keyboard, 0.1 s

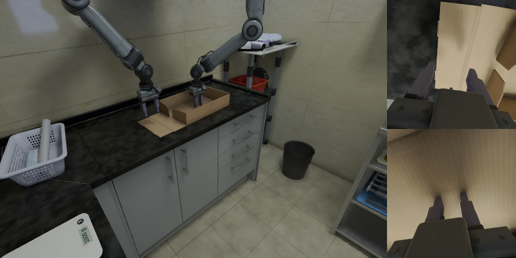R 0 523 1177, 0 100 0, 80 0 59, 33. L -246 447 950, 0 100 0, 77 0 63, 60. Base. Camera 1338, -3 51 86, 100 6 0

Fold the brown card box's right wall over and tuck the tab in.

L> a17 f8 s13
